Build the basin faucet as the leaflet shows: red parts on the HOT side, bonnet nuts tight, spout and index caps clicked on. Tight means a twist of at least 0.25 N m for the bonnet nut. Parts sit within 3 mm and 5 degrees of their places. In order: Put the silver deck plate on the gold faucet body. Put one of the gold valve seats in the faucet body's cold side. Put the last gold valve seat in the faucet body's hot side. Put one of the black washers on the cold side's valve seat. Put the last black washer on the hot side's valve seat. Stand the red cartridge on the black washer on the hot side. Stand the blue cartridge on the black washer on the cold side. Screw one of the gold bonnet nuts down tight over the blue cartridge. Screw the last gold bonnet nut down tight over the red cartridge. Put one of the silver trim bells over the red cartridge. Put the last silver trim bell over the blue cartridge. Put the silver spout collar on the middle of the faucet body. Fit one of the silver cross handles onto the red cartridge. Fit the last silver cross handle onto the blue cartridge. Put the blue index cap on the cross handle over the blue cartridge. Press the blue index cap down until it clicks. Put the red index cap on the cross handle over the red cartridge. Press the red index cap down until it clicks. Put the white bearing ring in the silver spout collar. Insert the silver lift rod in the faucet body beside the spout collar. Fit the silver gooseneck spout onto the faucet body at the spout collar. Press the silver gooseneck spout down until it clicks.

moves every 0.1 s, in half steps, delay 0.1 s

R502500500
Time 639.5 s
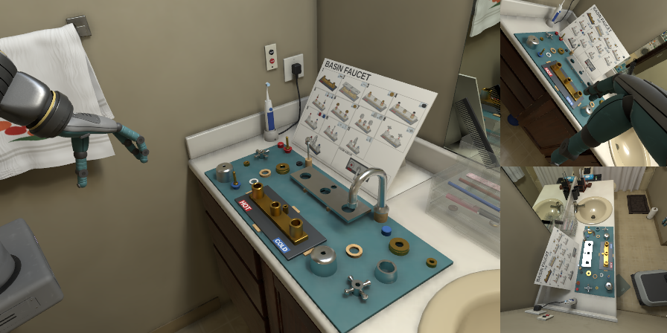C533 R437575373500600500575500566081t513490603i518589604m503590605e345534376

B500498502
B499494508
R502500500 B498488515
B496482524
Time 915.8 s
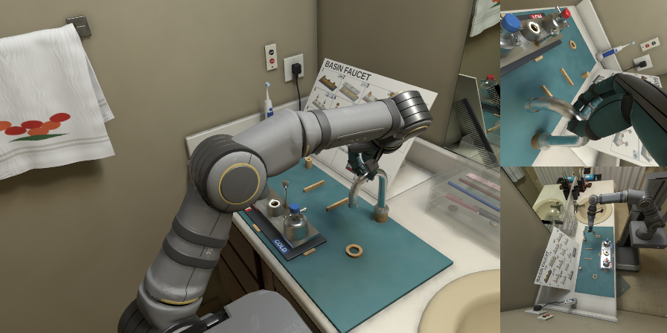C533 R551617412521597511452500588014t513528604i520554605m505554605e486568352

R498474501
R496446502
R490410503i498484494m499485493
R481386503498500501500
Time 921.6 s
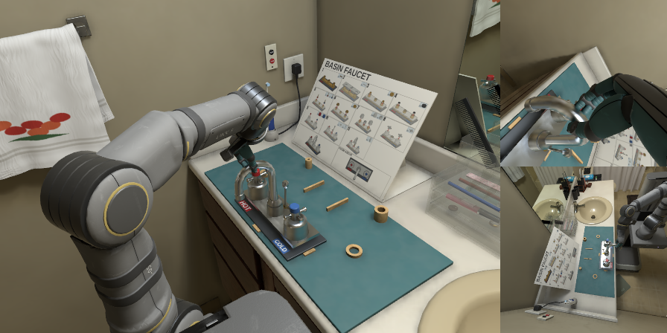C533 R489610420519598510450501586020t512525605i519557605m505557605e455556327

Ri501500500m500501500
R499502503m500499500
R503518505t500501500
R508540507499502503500t500501500i500499500
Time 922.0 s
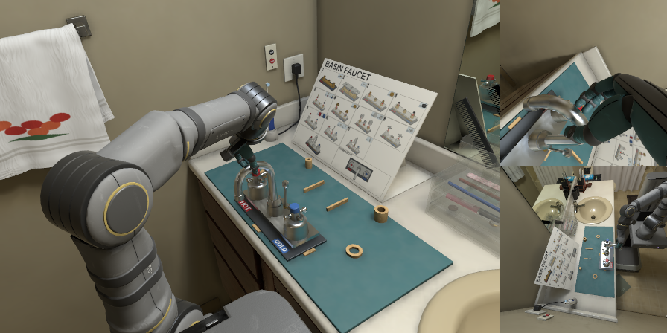C533 R489610420519598510450501586029t513519605i520560605m505560605e455556327

R511560512499504503500
R511572517499506503500
R509570518
R508560514
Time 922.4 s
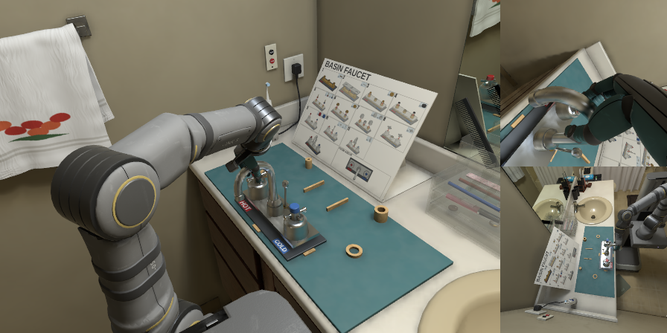C533 R490619421518598510451500587027t513520605i520559605m505559605e457556330

R508548511
R508540507
R508532507
R507526505
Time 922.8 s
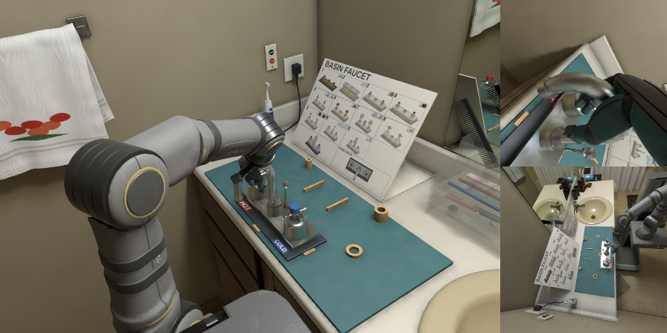C533 R492626423518598510452500588027t513520605i520559605m505559605e459556334

R507526505
R507528505
hold
R506528503
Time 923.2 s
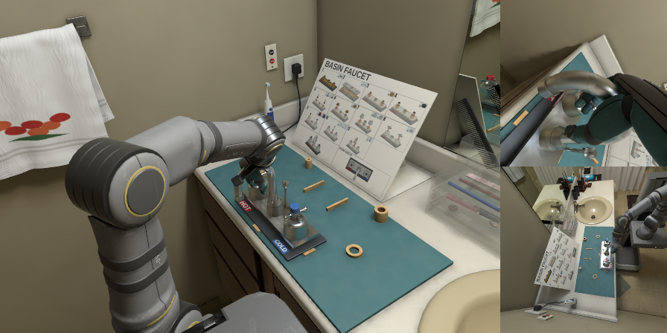C533 R492627424518598510452500588027t513520605i520559605m505559605e459556335

hold
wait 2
R497506499t500495500i500504500m500504500
R493484495t500488499i500510500m500510500
R488456490t500482499i500514500m500514500
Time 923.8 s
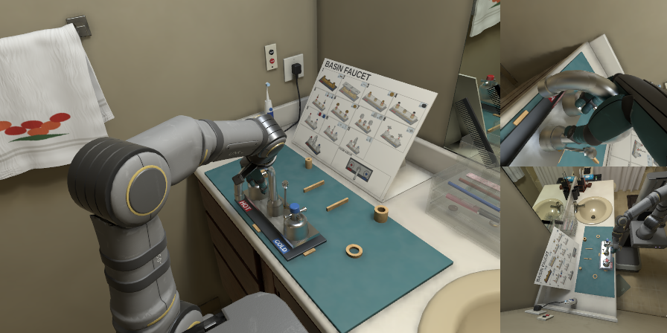C533 R492627423518598509452500588032t513517605i520561605m505561605e459556335

R485428485t500483499
R484404483t500493500
R483394484t500501500
R482392487e479498473
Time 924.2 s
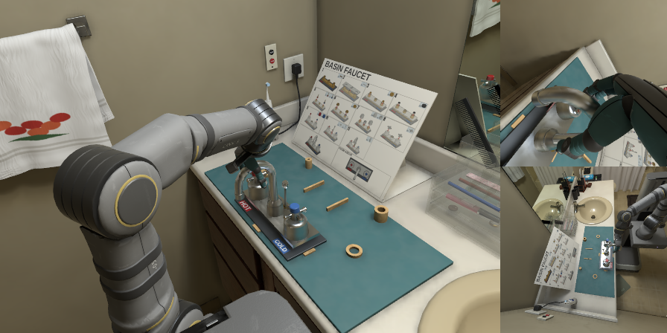C533 R490614421518598510452500588059t513502604i520573605m505574605e457556329

R480394488
R471408484
R459424479
R453448475
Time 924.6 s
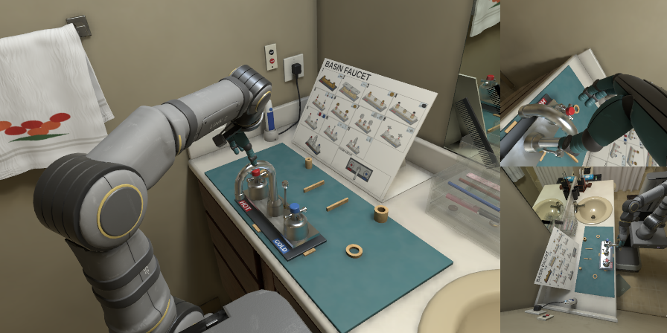C533 R487601419518598510452500588057t513504604i520574605m505574605e454556326

R451466476
hold
R480492492
R492498498
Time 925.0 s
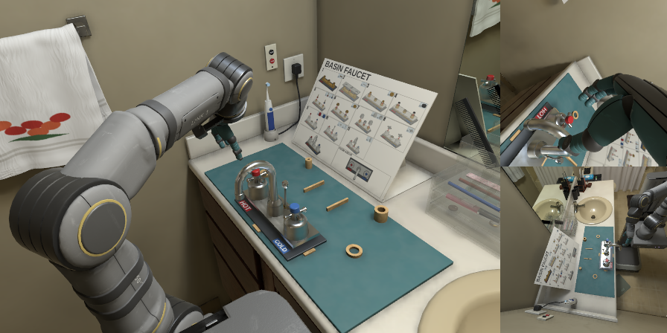C533 R480595415518598510452500588057t513504604i520574605m505574605e451557321

hold
hold
hold
hold
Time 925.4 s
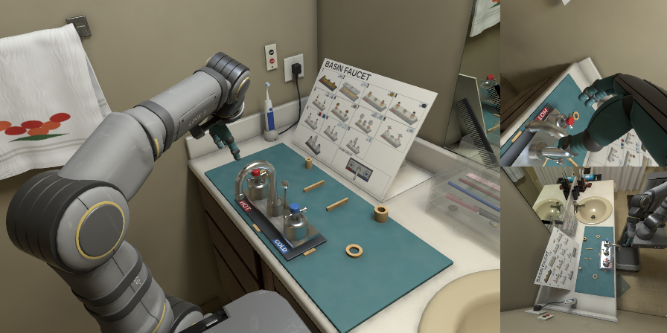C533 R480595415518598510452500588057t513504604i520574605m505574605e451557320

hold
hold
hold
hold
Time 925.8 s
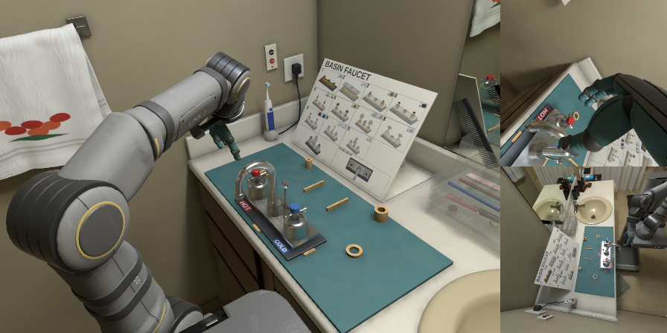C533 R480595415518598510452500588057t513504604i520574605m505574605e451557320

hold
hold
hold
hold
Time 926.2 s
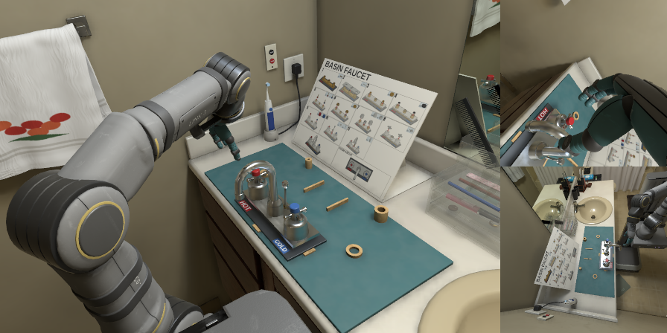C533 R480595415518598510452500588057t513504604i520574605m505574605e451557320

done
